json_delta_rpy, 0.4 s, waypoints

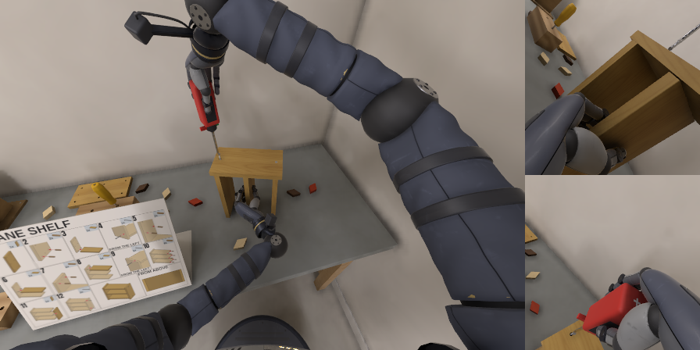R 569 140 453, 2 2 -100, 86 50 3, 35, tips 17 26 124, 25 75 125, 5 78 124, -11 65 120, -27 73 109. L 559 49 140, 100 -9 0, -9 -100 0, 10, tips 15 -32 124, 22 -56 126, 4 -57 125, -13 -57 121, -27 -57 110. Base. Head 0 47. Camera 130 0 671, 68 0 -73, 0 -100 0

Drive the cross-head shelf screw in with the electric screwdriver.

{"right": {"position": {"x": 0.2, "y": -1.5, "z": -11.8}, "rotation": {"roll": -0.2, "pitch": 0.2, "yaw": 0.0}, "grip": 0.21, "thumb": {"thumb_x": 8.6, "thumb_y": 51.2, "thumb_z": -31.1}, "index": {"index_x": -5.1, "index_y": -37.5, "index_z": -15.0}, "middle": {"middle_x": 0.1, "middle_y": -19.9, "middle_z": -6.5}, "ring": {"ring_x": 1.2, "ring_y": 1.6, "ring_z": 0.7}, "little": {"little_x": 0.1, "little_y": 0.2, "little_z": 0.0}}, "left": {"position": {"x": -0.4, "y": -0.6, "z": -0.2}, "rotation": {"roll": -0.1, "pitch": 0.1, "yaw": 0.0}, "grip": 0.00, "thumb": {"thumb_x": 4.7, "thumb_y": -31.0, "thumb_z": -13.0}, "index": {"index_x": -2.6, "index_y": 19.0, "index_z": -8.1}, "middle": {"middle_x": 0.3, "middle_y": 6.0, "middle_z": -2.8}, "ring": {"ring_x": 0.6, "ring_y": 4.1, "ring_z": -1.8}, "little": {"little_x": 0.0, "little_y": 2.0, "little_z": -1.0}}, "base": {"forward": -0.1, "left": 0.0, "turn_left": 0.0}}
